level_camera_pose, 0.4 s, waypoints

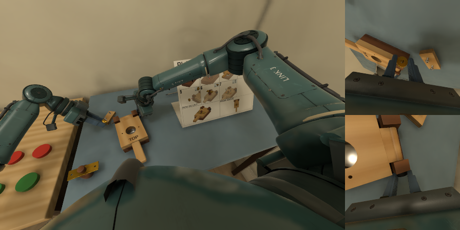R -164 422 396, -37 89 27, -44 -42 79, 25. L -316 403 318, 60 80 10, -48 25 84, 27. Base. Head -18 48. Camera 466, 0 74 67, 100 0 0
R459605349463589527456458579025 L421601329560580510452525584027 B500500500 E500500

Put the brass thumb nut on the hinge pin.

R459605349463589527456458579021 L422602330560580510452525584019
